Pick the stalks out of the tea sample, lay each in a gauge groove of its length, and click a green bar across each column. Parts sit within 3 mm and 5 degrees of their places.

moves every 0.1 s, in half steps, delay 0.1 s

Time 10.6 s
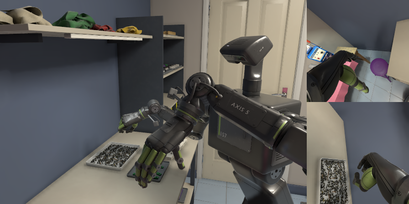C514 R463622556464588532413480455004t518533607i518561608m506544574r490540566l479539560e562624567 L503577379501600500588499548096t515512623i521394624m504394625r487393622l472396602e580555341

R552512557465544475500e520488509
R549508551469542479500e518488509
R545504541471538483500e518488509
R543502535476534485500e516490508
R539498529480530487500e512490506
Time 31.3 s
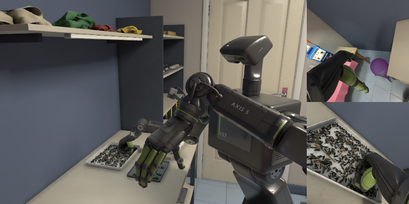C514 R457667582500600500405500532004t518533606i518561608m506544574r490540566l478539560e554629561 L503577379501600500588499548096t515512623i521394624m504394625r487393622l472396602e580555341

R502504498
R504504498
R504504500
R502504500500502500500
R502498500500500500500t500500501
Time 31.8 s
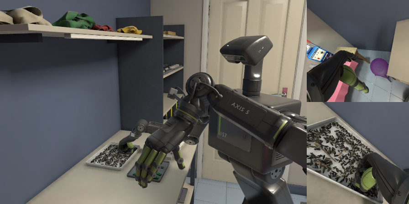C514 R457668582500600500405500532004t518533606i518560608m506544574r490540566l478539560e554629561 L503577378501600500588499548096t515512623i521394624m504394625r487393622l472396602e580555341

Ri499501500
hold
hold
hold
hold
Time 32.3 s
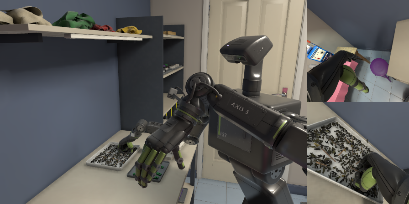C514 R457668582500600500405500532004t518533607i518561607m506544574r490540566l478539560e554629561 L503577379501600500588499548096t515512623i521394624m504394625r487393622l472396602e580555341

R502498500500502500500
Rt500505500i500496501
hold
R504498498i501495500
Ri501495500
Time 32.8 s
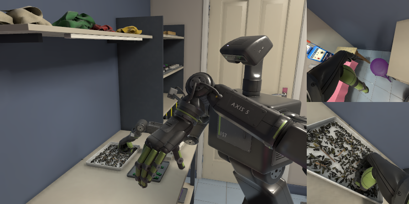C514 R457668582500600500406500533000t518537607i518558608m506544574r490540566l478539560e554629560 L503577379501600500588499548096t515512623i521394624m504394625r487393622l472396602e580555341

Ri501495500
Rt500501500i501495500
Rt500503500i500495499
Rt500499500i500495499
Rt500501499i500498499
